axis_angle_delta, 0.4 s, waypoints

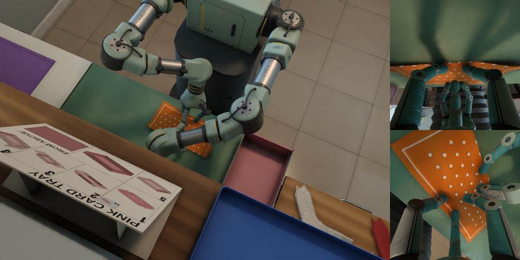R 385 18 20, 38 3 -93, 44 -89 15, 35, tips 0 -26 147, 23 14 147, -20 12 146. L 471 17 21, -50 -1 -87, 40 -89 -23, 33, tips 0 25 147, 20 -13 147, -22 -13 147. Base. Camera 876 246 1191, -36 -15 -92, -44 90 3

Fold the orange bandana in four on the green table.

right position: -0.2 0.0 -0.3; rotation: 0.33 0.65 0.69 0.2; gripper: 1.9; thumb: 0.0 0.9 0.0; index: -0.7 -0.5 0.0; middle: 0.6 -0.4 0.1
left position: 0.1 0.1 -0.3; rotation: 0.90 0.24 0.35 0.1; gripper: 1.9; thumb: 0.0 -0.8 0.0; index: -0.5 0.4 0.0; middle: 0.7 0.4 0.0
base: 0.0 0.0 0.0
